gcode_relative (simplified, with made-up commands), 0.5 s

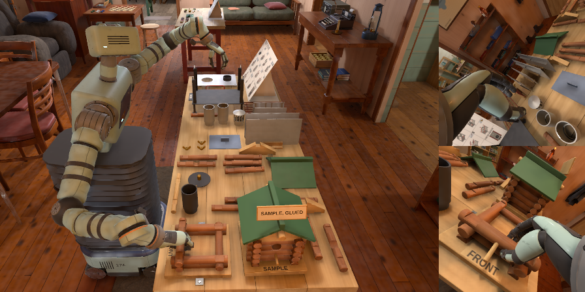R 403 -572 57, 5 29 -96, 100 3 6, 20, tips 13 24 104, 18 56 105, 3 56 105. L 531 229 330, 0 0 -100, -96 26 0, 33, tips 13 -17 105, 18 -62 105, 4 -62 105. Base. Camera 515 -1144 836, 1 82 -58, 100 -2 0

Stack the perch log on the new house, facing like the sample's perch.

T1 G91 G1 X0.2 Y0.1 Z7.3 A0.0 B0.0 C0.0 S29.8
T1 M100 (thumb) 0.0 -8.9 1.2
T1 M100 (index) 0.2 7.3 0.7
T1 M100 (middle) 0.3 5.6 0.8
T2 G91 G1 X0.2 Y-0.3 Z0.0 A0.0 B0.0 C0.0 S33.5
